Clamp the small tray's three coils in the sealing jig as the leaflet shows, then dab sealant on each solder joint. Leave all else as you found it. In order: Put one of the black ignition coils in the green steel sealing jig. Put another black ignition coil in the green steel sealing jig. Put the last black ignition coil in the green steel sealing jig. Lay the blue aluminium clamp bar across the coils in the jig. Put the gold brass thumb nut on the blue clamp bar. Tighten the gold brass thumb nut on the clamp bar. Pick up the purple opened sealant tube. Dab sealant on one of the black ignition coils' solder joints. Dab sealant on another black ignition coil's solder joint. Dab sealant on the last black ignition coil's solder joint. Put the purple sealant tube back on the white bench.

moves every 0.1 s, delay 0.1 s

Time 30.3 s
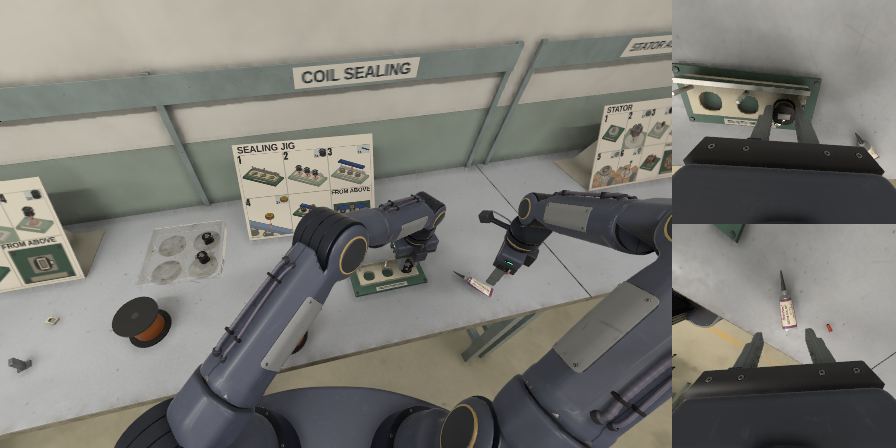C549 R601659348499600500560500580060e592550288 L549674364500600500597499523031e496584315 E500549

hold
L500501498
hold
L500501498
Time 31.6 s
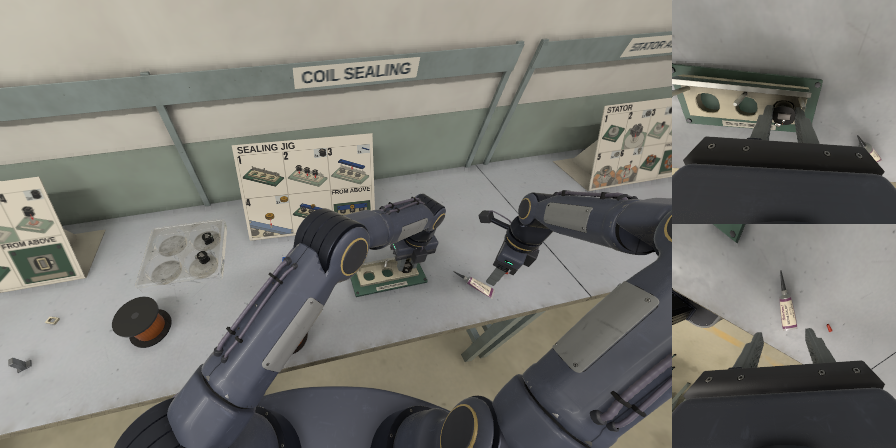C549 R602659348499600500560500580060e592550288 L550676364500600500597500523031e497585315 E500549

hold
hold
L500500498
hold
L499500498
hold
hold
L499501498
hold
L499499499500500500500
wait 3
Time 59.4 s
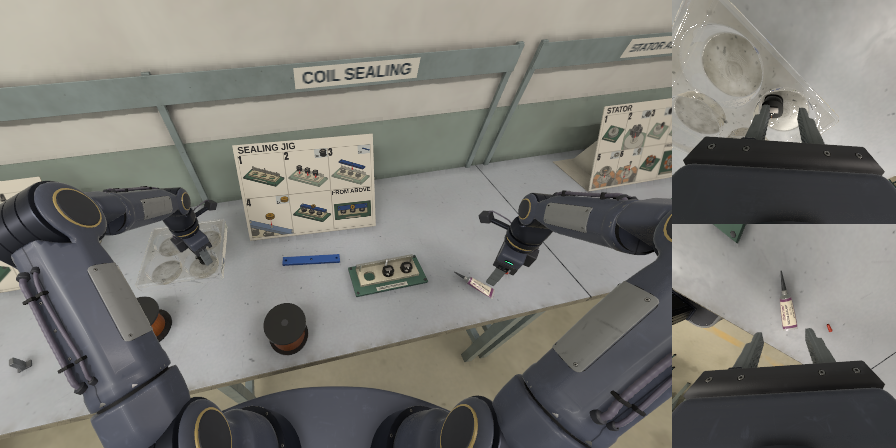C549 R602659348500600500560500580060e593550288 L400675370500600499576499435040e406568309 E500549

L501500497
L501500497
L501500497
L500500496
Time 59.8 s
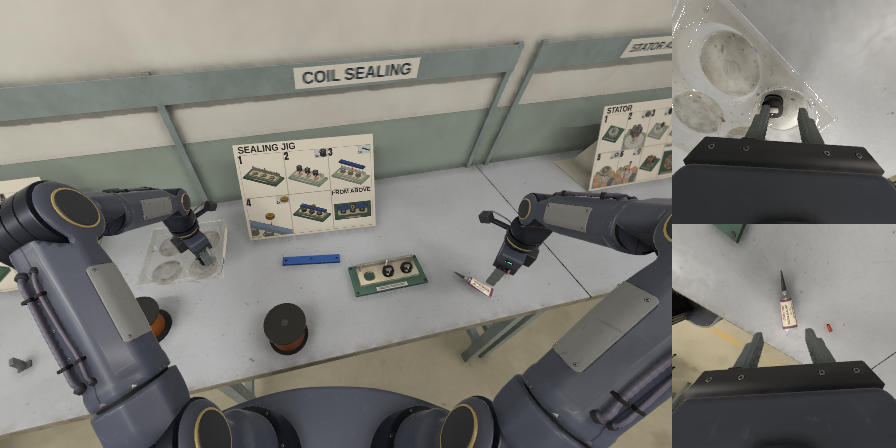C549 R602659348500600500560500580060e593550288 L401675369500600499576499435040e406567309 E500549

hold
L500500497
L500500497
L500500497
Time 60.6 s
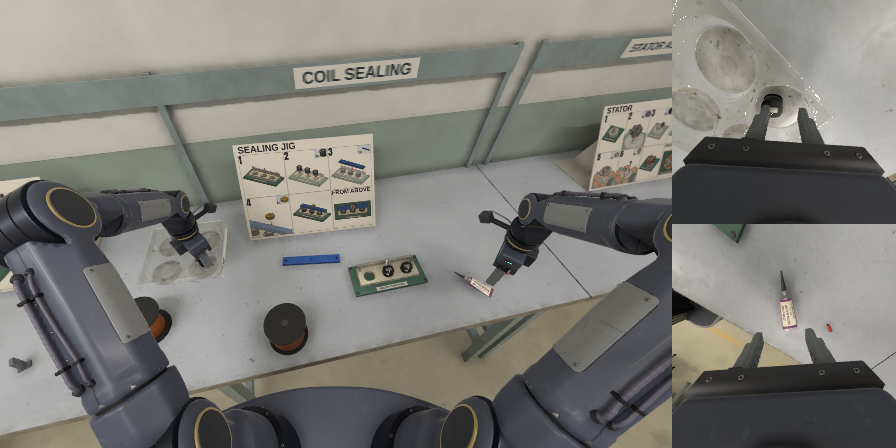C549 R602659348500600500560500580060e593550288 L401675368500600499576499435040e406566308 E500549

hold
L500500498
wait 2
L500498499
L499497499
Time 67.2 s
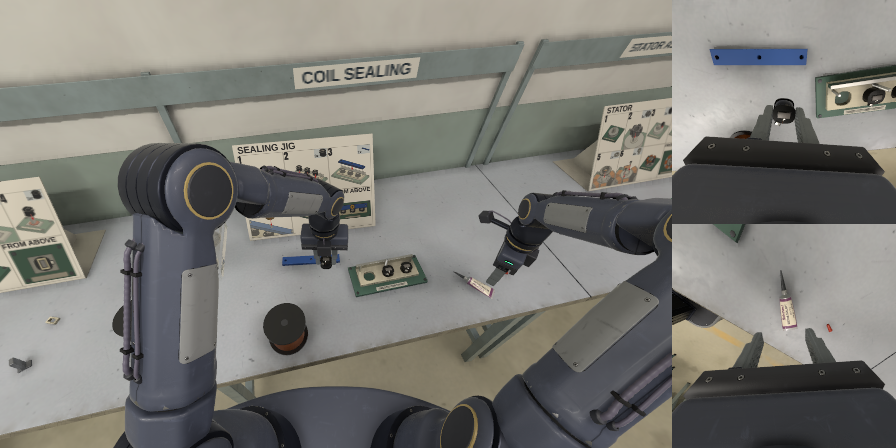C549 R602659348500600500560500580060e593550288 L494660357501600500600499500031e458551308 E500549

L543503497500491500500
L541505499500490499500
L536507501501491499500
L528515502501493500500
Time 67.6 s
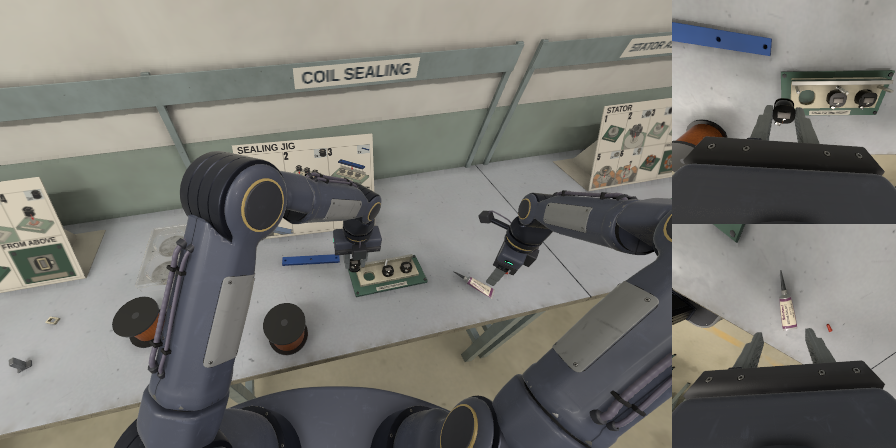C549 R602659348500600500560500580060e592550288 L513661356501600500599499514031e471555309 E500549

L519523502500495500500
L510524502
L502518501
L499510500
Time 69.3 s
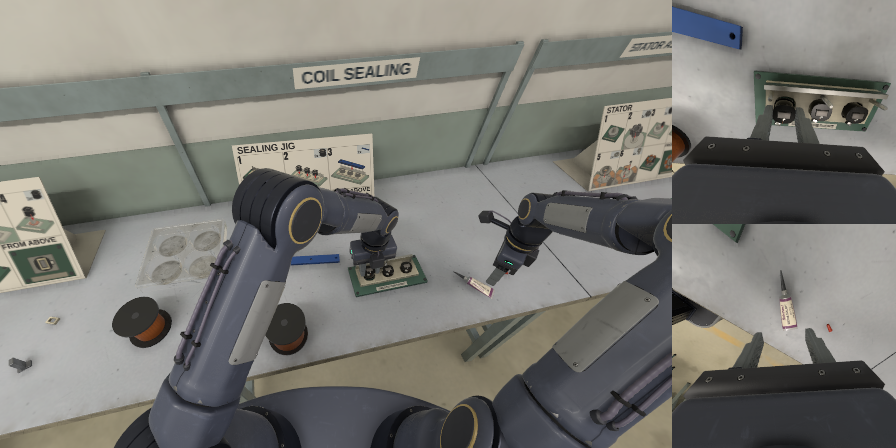C549 R602659348499600500560500580060e592550288 L522672357501600500598499521031e480564313 E500549

L501501498
hold
L500501499
hold
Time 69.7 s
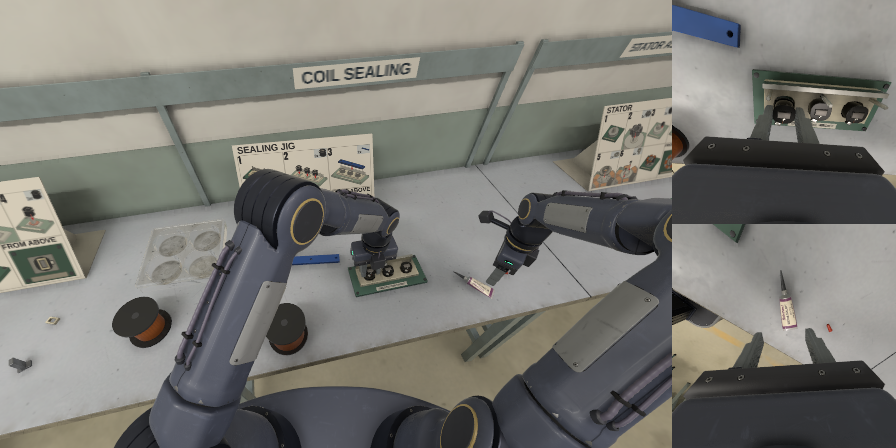C549 R602659348499600500560500580060e592550288 L522673357501600500598499521031e481564313 E500549

L499501499
hold
L499501499
hold
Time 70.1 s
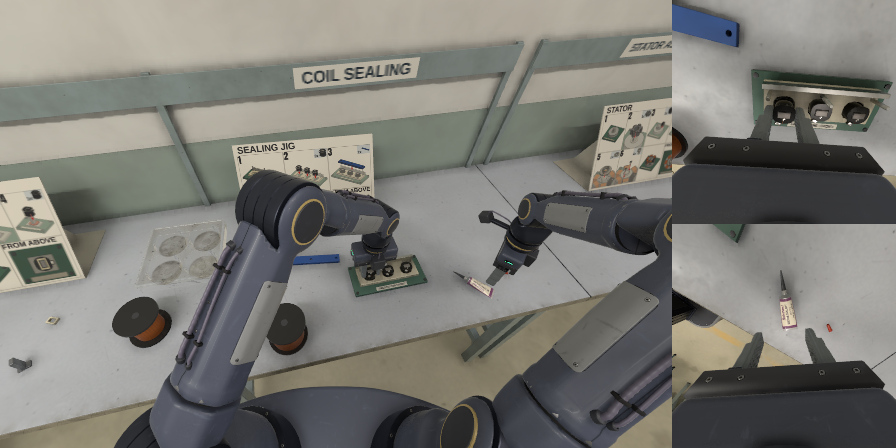C549 R602659348499600500560500580060e592550288 L522674357501600500598499521031e481565313 E500549

L499501499
L499502499
L499499499
hold
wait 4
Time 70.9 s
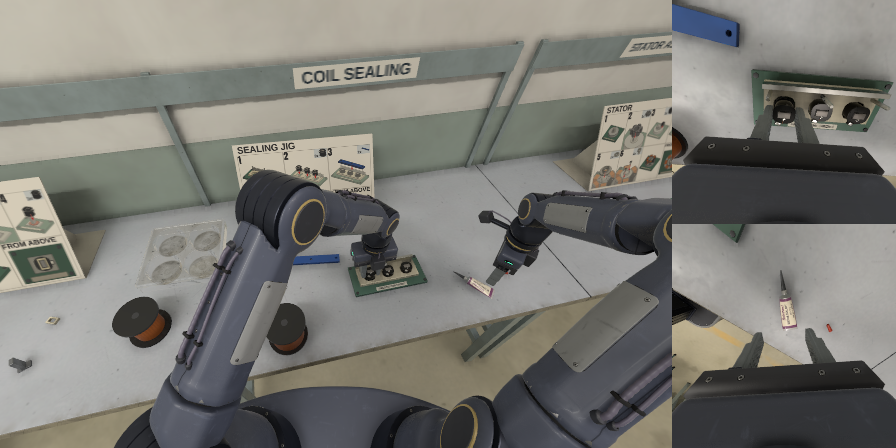C549 R602659348499600500560500580060e592550288 L522674357501600500598499521031e481565313 E500549

hold
L499499500
hold
hold
L499499500
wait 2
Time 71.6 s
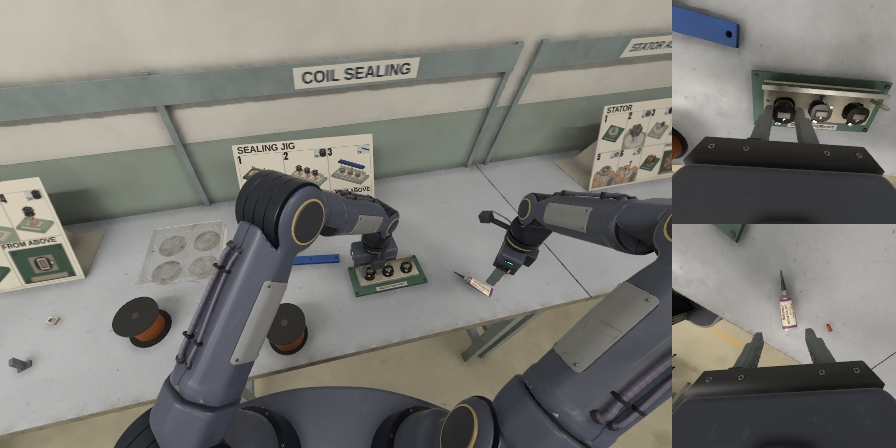C549 R602659348499600500560500580060e592550288 L522674357501600500598499521031e481565313 E500549

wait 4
L499500499
hold
L499500499
L499500499
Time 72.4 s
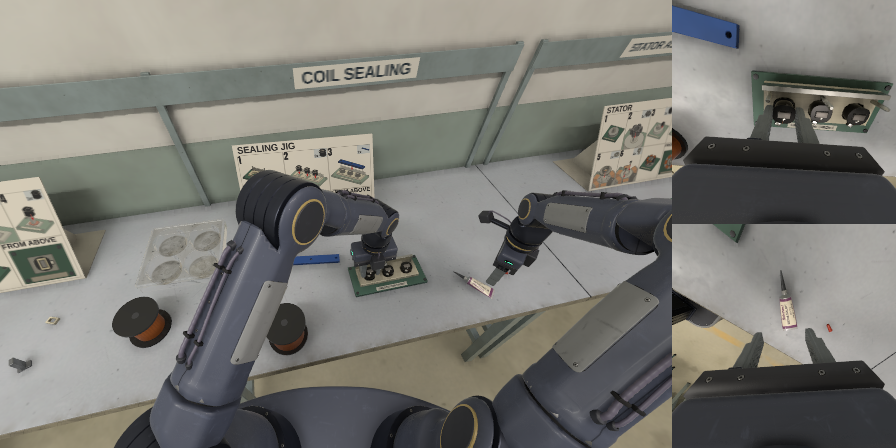C549 R602659348499600500560500580060e592550288 L522674357501600500598499521031e481565313 E500549

hold
L499500499
L499500499
L499501499
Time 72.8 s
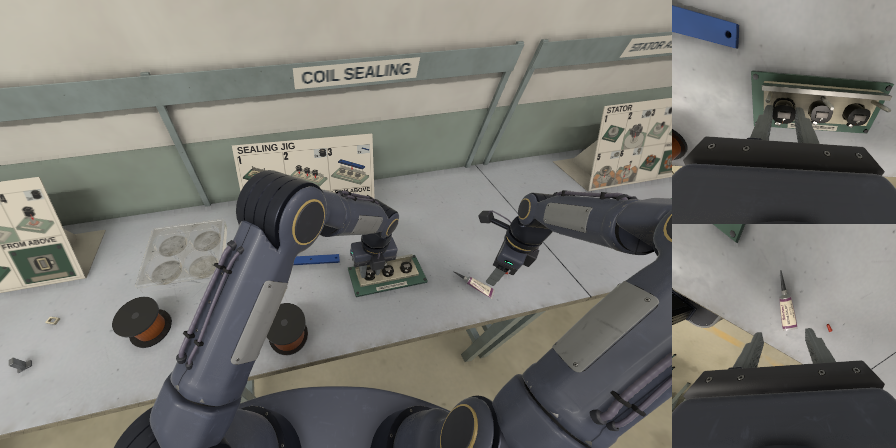C549 R602659348499600500560500580060e592550288 L522674357501600500598499521031e481565313 E500549

hold
L499501499
hold
L499501499
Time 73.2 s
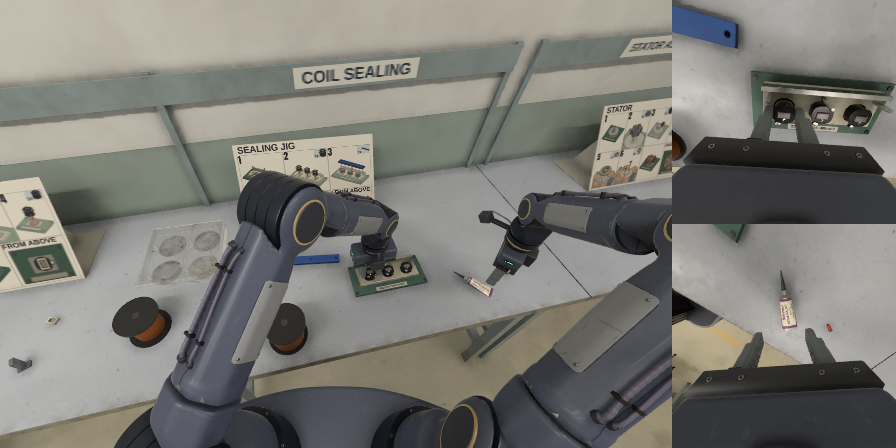C549 R602659348499600500560500580060e592550288 L522675357501600500598499521031e481565313 E500549

hold
L500501499
hold
L500501499
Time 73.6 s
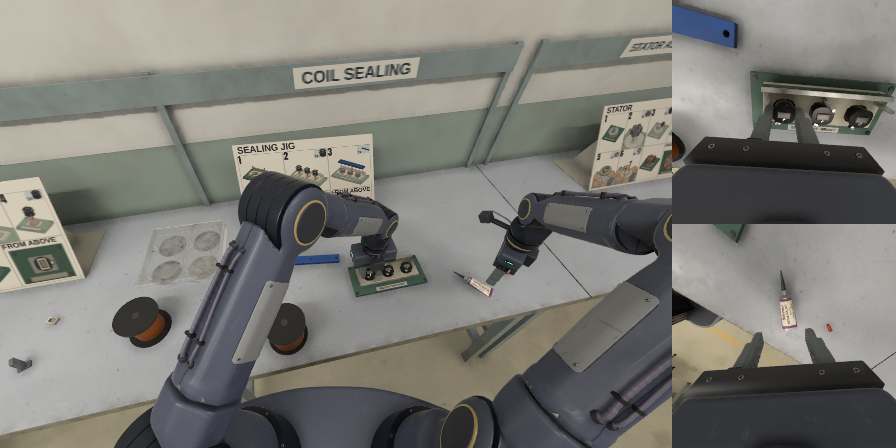C549 R602659348499600500560500580060e592550288 L522676357501600500598499521031e481566313 E500549

L499501499
L499501499
L499501499
L499502499
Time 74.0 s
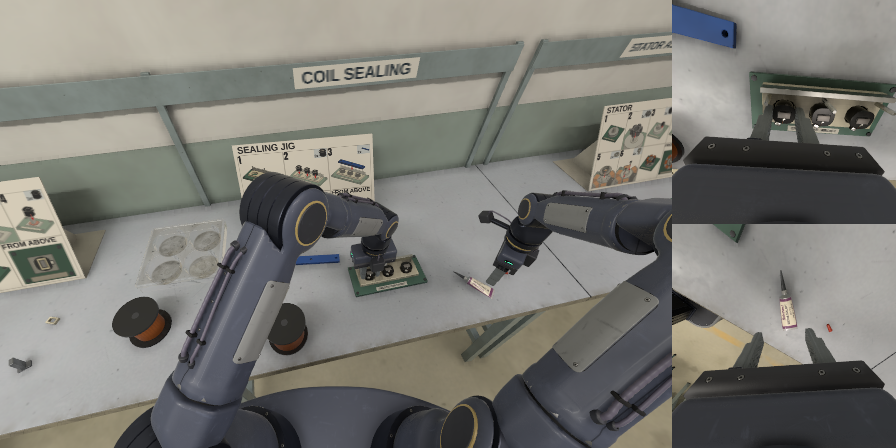C549 R602659348499600500560500580060e592550288 L522676357501600500598499521031e482566314 E500549

L499503499
L499499499
hold
hold
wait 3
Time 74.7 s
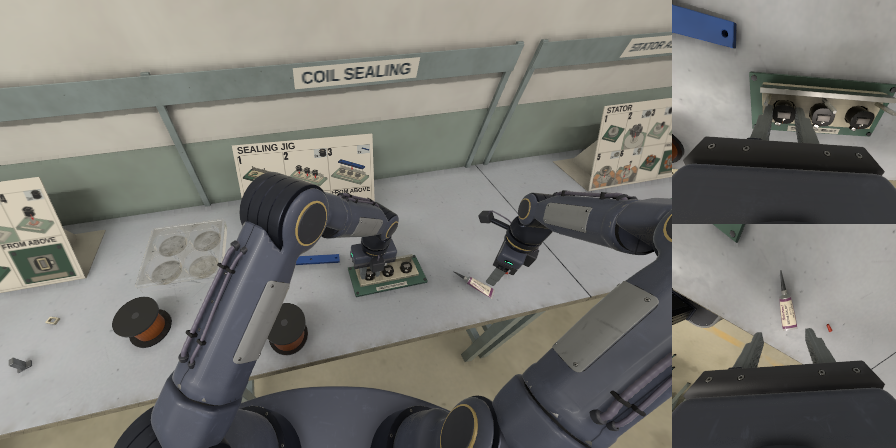C549 R602659348499600500560500580060e592550288 L522676357501600500598499521031e482566314 E500549

hold
hold
L499499499500500500509
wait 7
L500489499
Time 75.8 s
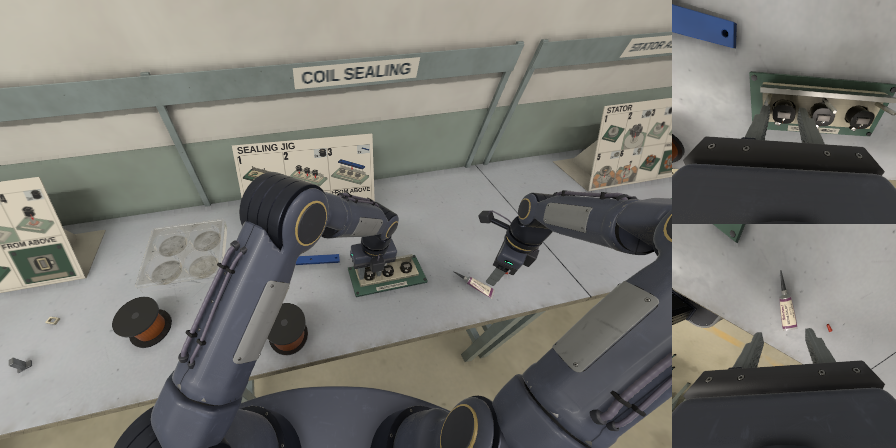C549 R602659348499600500560500580060e592550288 L522676357501600500598499521040e482566314 E500549

L499478499500501500500
L493473501501506500500
L486476502500512500504
L481485504500515500500
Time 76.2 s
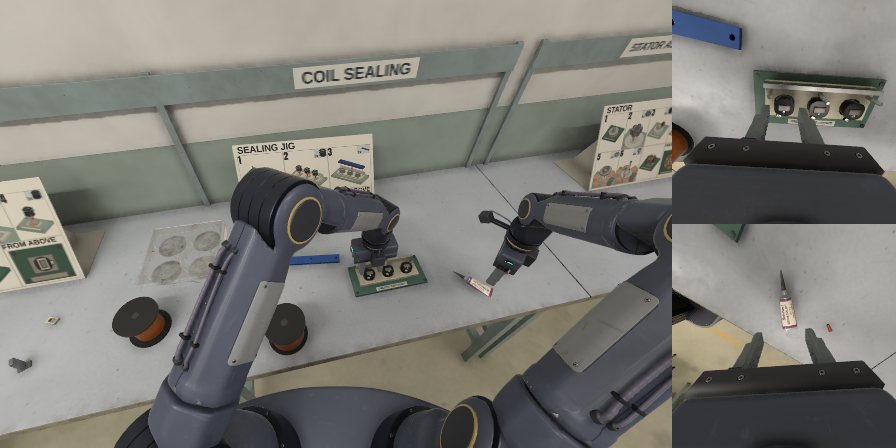C549 R602659348499600500560500580060e592550288 L521669357500600500598500518040e479562312 E500549

L480492505500516500500
L479496505500517500497
L481498504500517500500
L481499505500516500500
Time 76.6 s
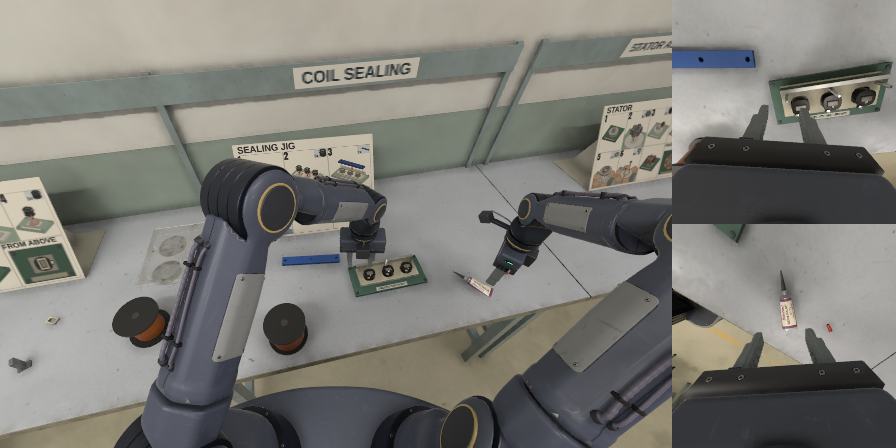C549 R602659348499600500560500580060e592550288 L514665360501600500600499494044e471559313 E500549

L479500506500516500508
L480500505500516500500
L481500505500516500500
L481500505500517500500
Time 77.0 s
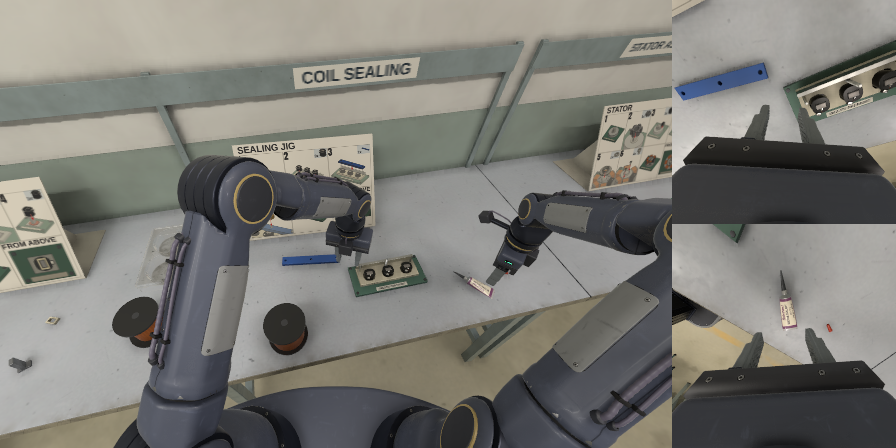C549 R602659348499600500560500580060e593550288 L506665362501600500596499471041e464559315 E500549

L481500505500517500500
L482500505500516500500
L483500505500516500500
L482501506500517500500
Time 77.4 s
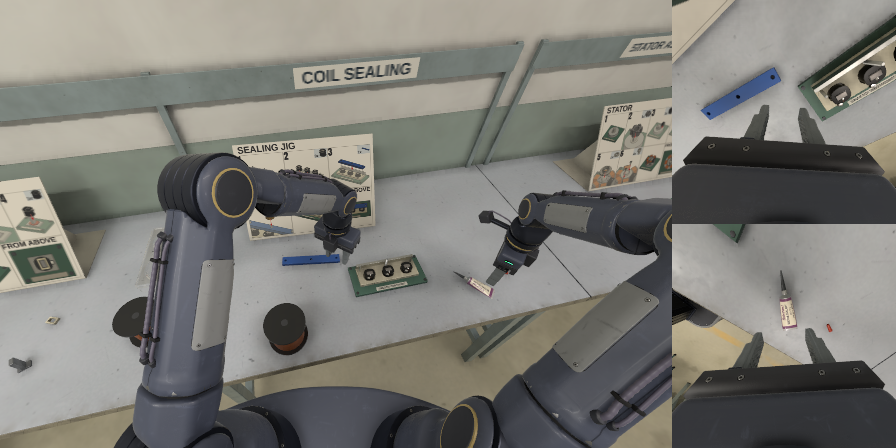C549 R602659348499600500560500580060e593550288 L498665365501600500586499448042e458559316 E500549

L481501506500517500500
L482500505500516500500
L483500503500516500500
L482500503500516500500
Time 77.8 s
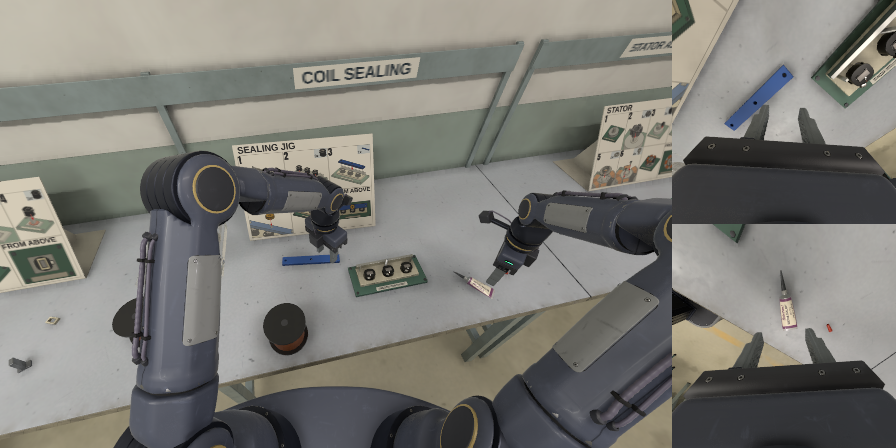C549 R602659348499600500560500580060e593550288 L492666367500600499572499431042e451560318 E500549

L482501504500516500504
L483502504500516500500
L484503504500517499500
L485506504500516500500
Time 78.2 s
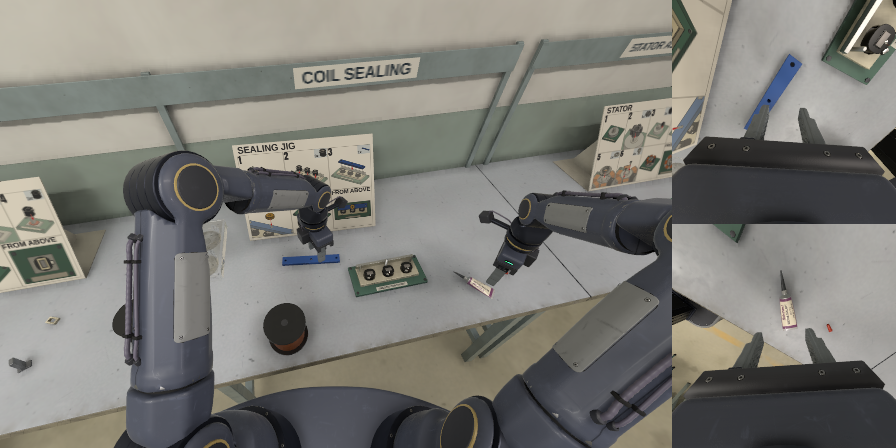C549 R602659348499600500560500580060e593550288 L484667369500600499551499414042e445562319 E500549

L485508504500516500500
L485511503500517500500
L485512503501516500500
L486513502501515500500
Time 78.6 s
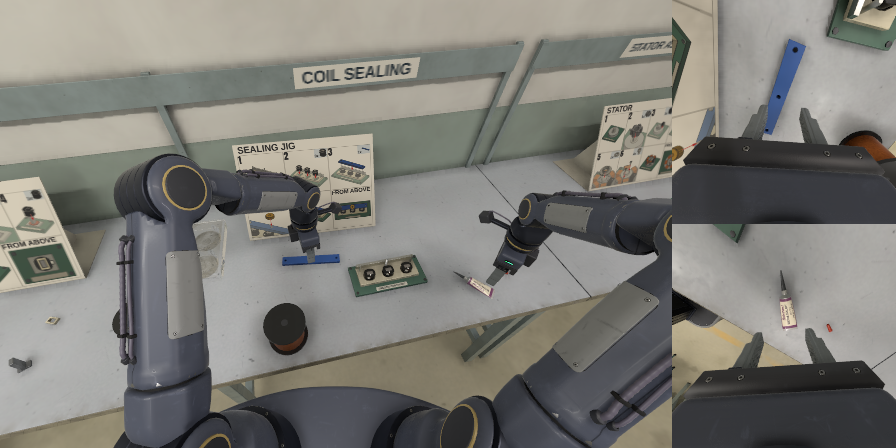C549 R602659348499600500560500580060e593550288 L478670371500600499529499404046e440564320 E500549

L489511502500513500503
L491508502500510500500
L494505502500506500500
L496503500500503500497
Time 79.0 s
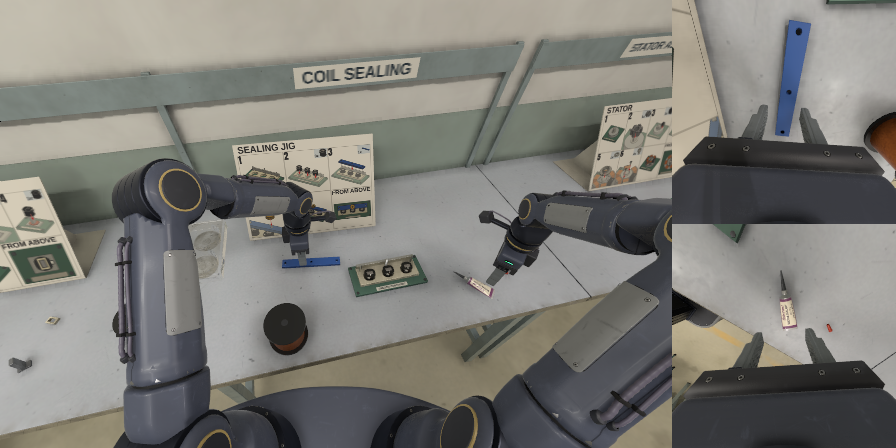C549 R602659348500600500560500580060e593550288 L474675372500600499510499400048e437568322 E500549

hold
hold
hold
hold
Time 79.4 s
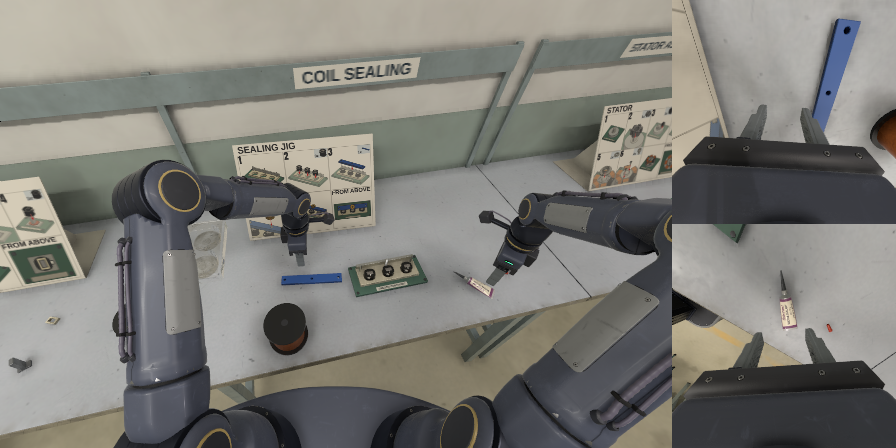C549 R602659348500600500560500580060e593550288 L473676372500600499507499400048e436569323 E500549

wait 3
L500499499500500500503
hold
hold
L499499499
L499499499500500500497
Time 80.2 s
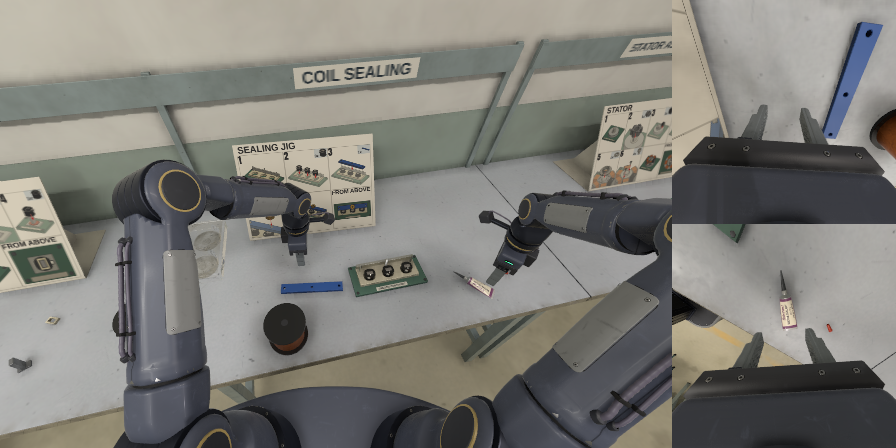C549 R602659348500600500560500580060e593550288 L473676372500600499507499400048e436569323 E500549

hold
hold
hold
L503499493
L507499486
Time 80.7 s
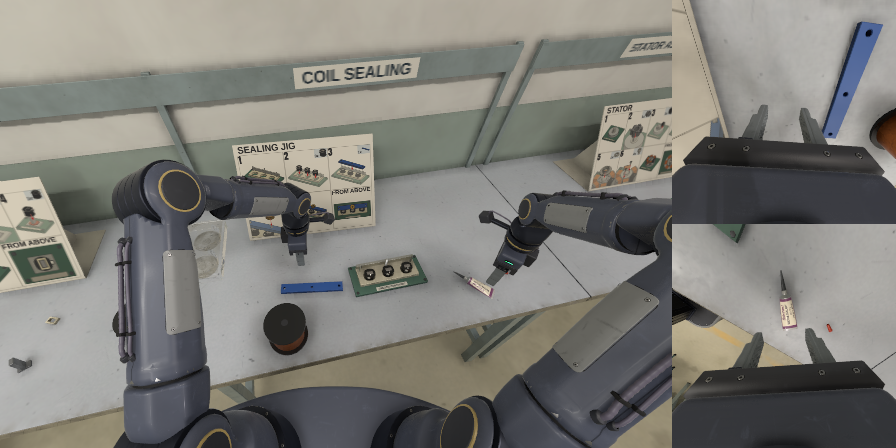C549 R602659348500600500560500580060e593550288 L473676372500600499507499400045e436569322 E500549

L512499480
L514499477500501499500
L515499475500501500504
L515500476500501500500
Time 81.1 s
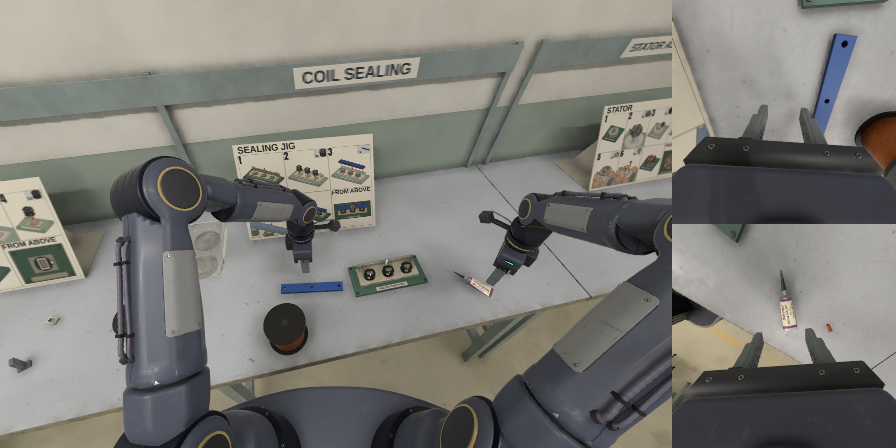C549 R602659348500600500560500580060e593550288 L478676365500600499507499400045e438565321 E500549

L515500476
L514500478
L513501481
L510503484
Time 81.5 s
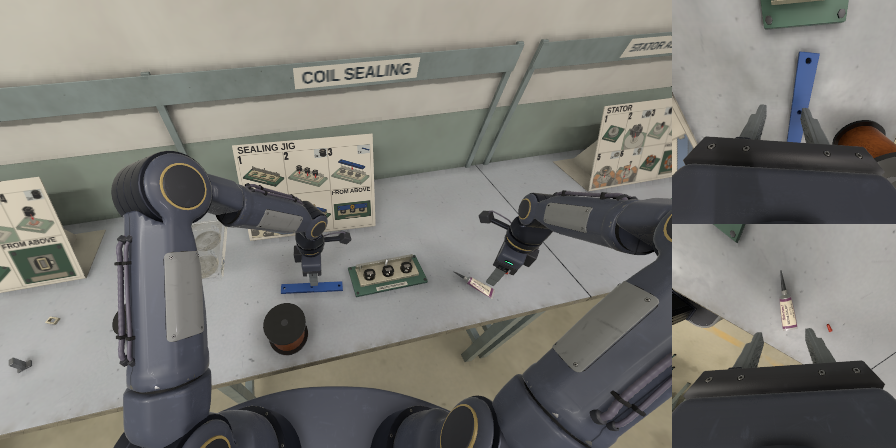C549 R602659348500600500560500580060e593550288 L484676355500600499506499400049e442562319 E500549

L508504488
L506505490500501500503
hold
L500501498
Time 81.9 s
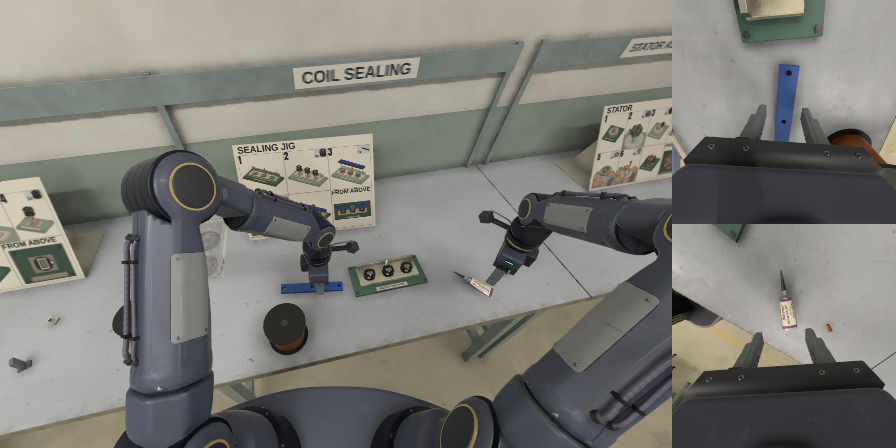C549 R602659348499600500560500580060e593550288 L488678350500600499505499400049e446561318 E500549

L499500499500499500497
hold
hold
hold
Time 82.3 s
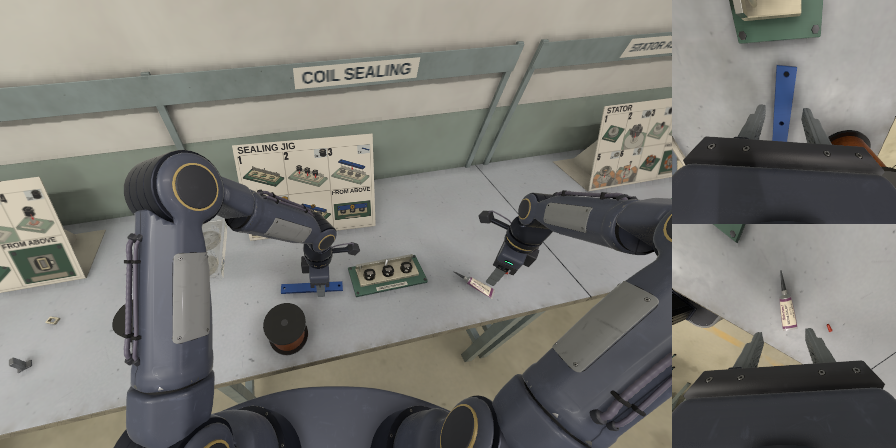C549 R602659348499600500560500580060e593550288 L488678350500600499506499400052e446561318 E500549

hold
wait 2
L499501500
L499502500501500499503
L499504500
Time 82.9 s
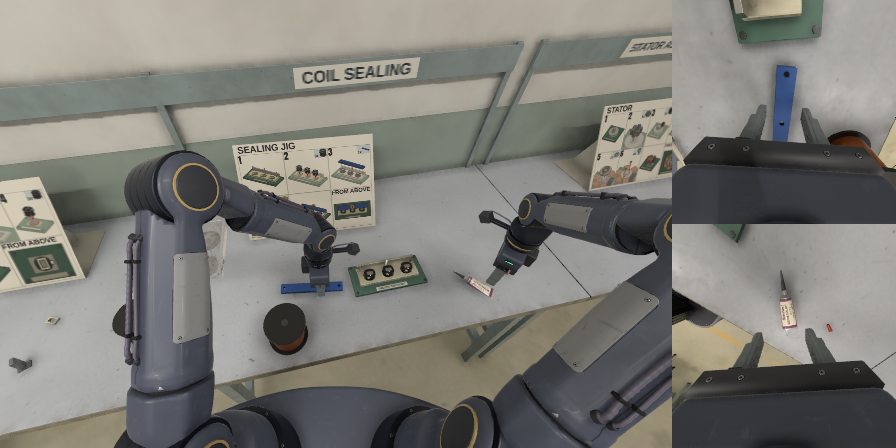C549 R602659348499600500560500580060e593550288 L488679350500600499506499400049e446561319 E500549

L500504499500500500500
L500505499500500500497
L500505499
L500504500
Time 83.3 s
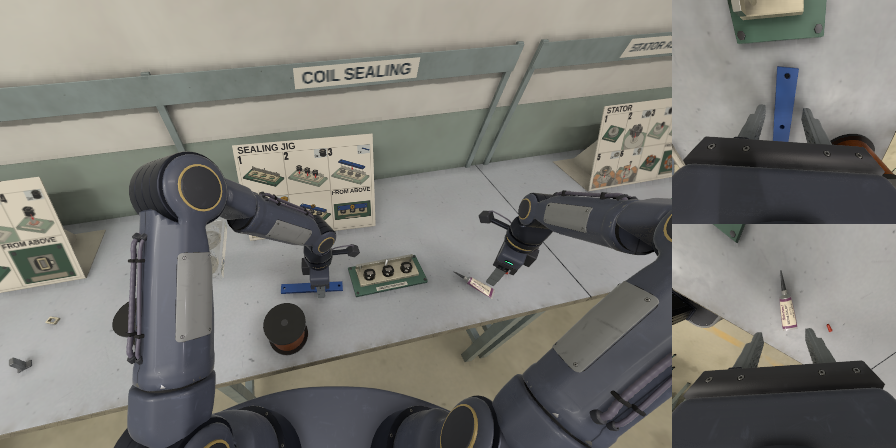C549 R602659348499600500560500580060e593550288 L488681350500600499506499400052e447562319 E500549

L500503500
hold
L499501499
hold
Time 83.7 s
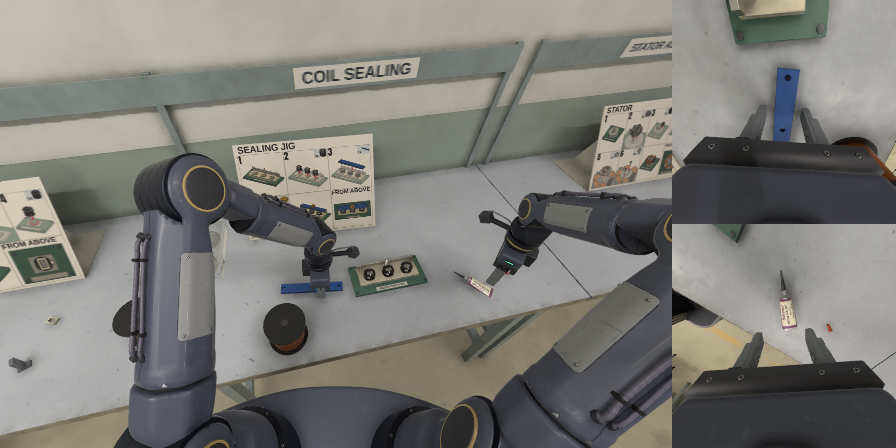C549 R602659348499600500560500580060e593550288 L489682350500600499506499400049e447563320 E500549

hold
L499500499500500500503
hold
hold
L499499499500500500497
